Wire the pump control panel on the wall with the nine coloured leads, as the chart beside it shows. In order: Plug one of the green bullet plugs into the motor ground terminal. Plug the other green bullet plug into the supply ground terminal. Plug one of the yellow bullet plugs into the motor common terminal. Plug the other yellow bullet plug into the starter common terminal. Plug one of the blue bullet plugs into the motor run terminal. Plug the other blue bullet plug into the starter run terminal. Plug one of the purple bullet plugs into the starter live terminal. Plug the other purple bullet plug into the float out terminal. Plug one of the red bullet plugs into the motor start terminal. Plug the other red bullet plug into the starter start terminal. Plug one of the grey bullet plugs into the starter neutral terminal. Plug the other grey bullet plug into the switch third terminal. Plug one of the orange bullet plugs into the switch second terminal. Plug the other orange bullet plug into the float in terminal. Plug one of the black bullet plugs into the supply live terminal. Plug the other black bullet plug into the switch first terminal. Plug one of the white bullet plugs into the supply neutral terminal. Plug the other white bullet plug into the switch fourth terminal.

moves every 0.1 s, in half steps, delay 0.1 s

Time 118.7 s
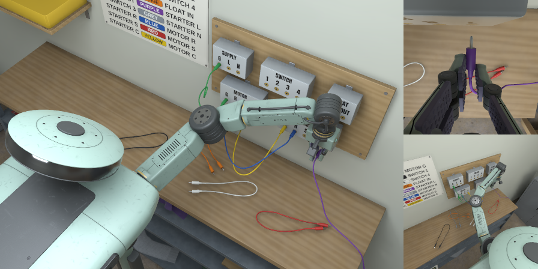C549 R585787471509599513583500444011e499762483

hold
hold
hold
hold
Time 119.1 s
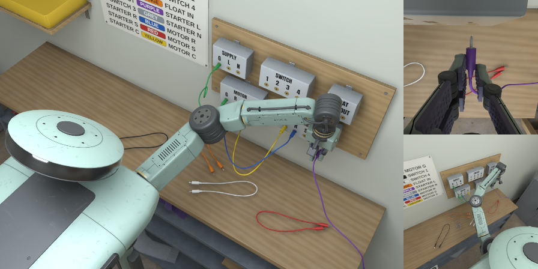C549 R585787471509599513583500444011e499762483

hold
hold
hold
hold
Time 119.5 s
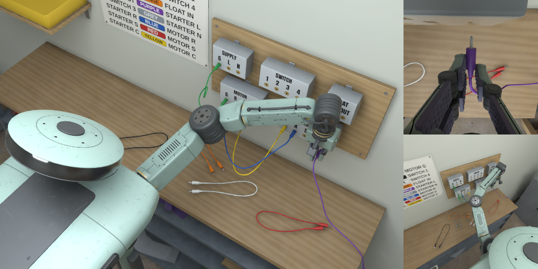C549 R585787471509599513583500444011e499762483

hold
hold
hold
hold
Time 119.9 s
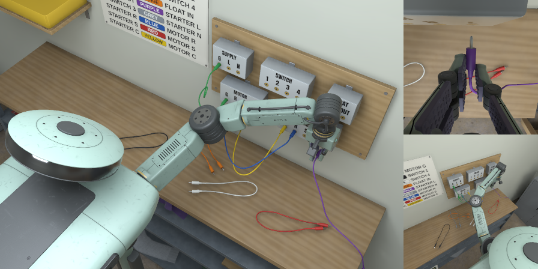C549 R585787471509599513583500444011e499762483

hold
hold
hold
hold
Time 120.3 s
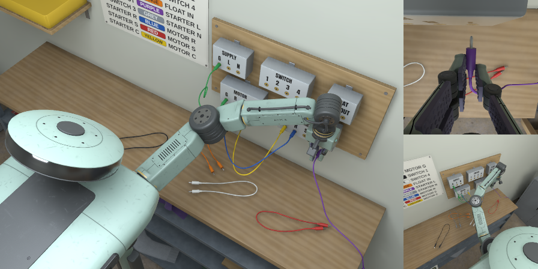C549 R585787471509599513583500444011e499762483

hold
hold
hold
hold
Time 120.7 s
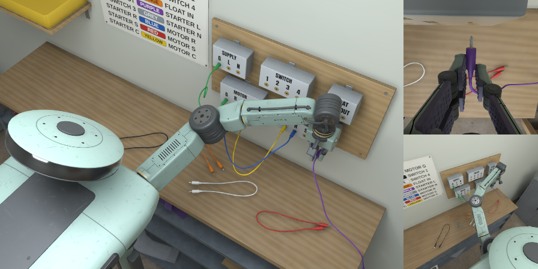C549 R585787471509599513583500444011e499762483

hold
hold
hold
hold
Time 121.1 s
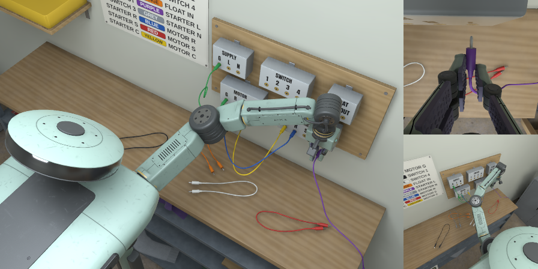C549 R585787471509599513583500444011e499762483

hold
hold
hold
hold
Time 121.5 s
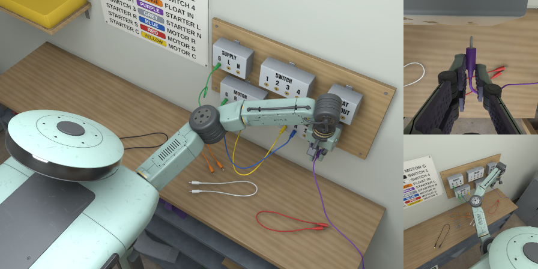C549 R585787471509599513583500444011e499762483

hold
hold
hold
hold
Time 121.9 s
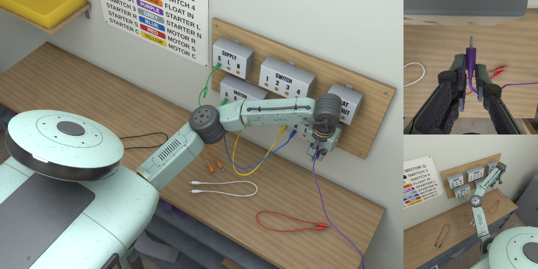C549 R585787471509599513583500444011e499762483

hold
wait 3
R490494498
R479490494
R461480491
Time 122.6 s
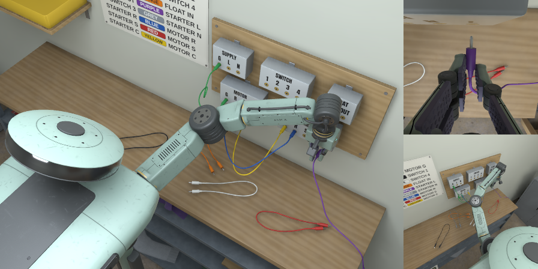C549 R584786471509599513583500444011e497761484

R448474488499500498500e463484531
R438474492e447470537
R434476496497500500500e442470536
R430480501e444482536
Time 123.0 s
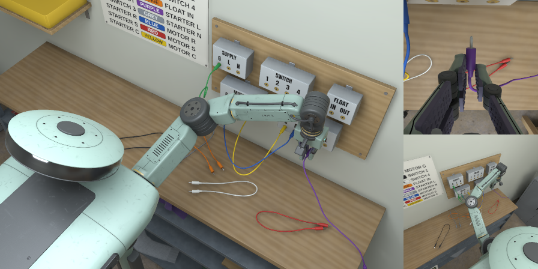C549 R572781469511599513583498444011e487757492

R431484505e447492534
R430486510500500503500
R435486510501500504500
R451490507
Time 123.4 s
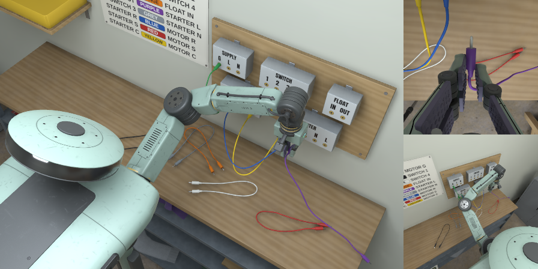C549 R558778470511599513583498444011e476755499

R469494503501500504500
R486498502
R496498501
hold
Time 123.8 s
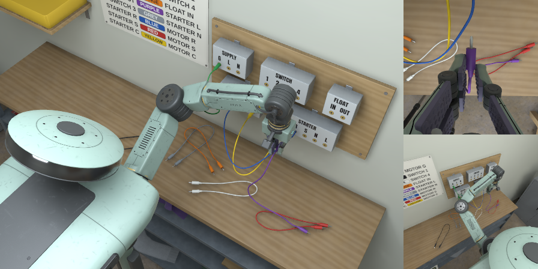C549 R552777471509599513583500444011e474755500

hold
hold
hold
hold
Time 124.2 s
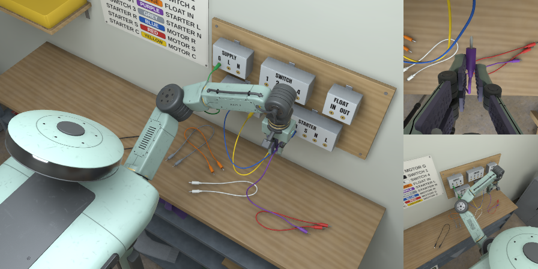C549 R552777471508599513583500444011e474755500

hold
hold
hold
hold
